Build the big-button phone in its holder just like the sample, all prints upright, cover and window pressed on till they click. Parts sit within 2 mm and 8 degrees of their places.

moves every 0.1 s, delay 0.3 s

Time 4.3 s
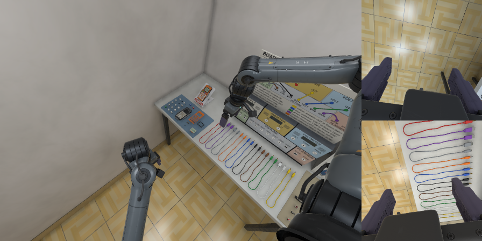C555 R560654360500600500573500568094e613552320 L465667301500600500574500568094e464640216

hold
B499499502
B498495508
B496489517
B494483525
B491477533
B490473541
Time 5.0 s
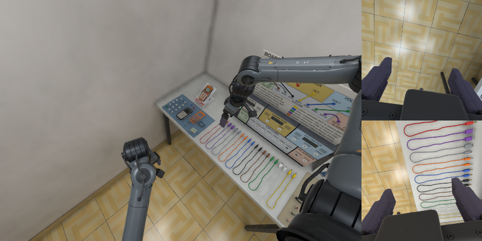C555 R560654361500600500573500568094e613552321 L465667301500600500573500568094e464640216

B488468548
B487464554
B486460559
B485456565
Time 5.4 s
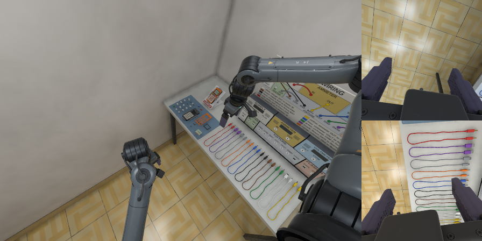C555 R559654358500600500572500570094e613552317 L465668296500600500572500570094e465641212

B484453570
B483451574
B483449576
B483447579
